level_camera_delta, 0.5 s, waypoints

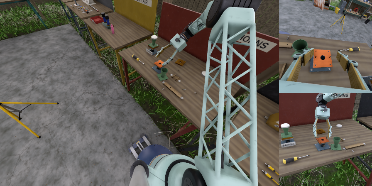R 213 593 785, -67 70 -23, -45 -15 88, 106. Camera 710, 0 84 55, 100 0 0

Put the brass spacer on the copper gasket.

R527463513511567545497
